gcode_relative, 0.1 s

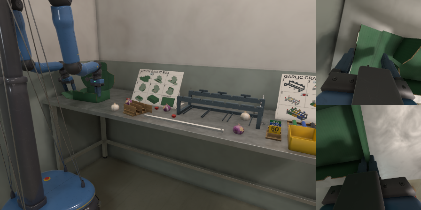R 436 -89 61, 0 -1 -100, 5 -100 1, 9. L 477 262 50, 24 -6 -97, 14 -99 10, 75. Base. Camera -747 -1230 435, 85 45 -27, 47 -88 1

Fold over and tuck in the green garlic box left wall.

T1 G91 G1 X0.0 Y0.0 Z0.0 A0.0 B0.0 C0.0 S0.0
T2 G91 G1 X-0.2 Y-4.8 Z3.3 A0.4 B1.2 C-1.3 S73.8
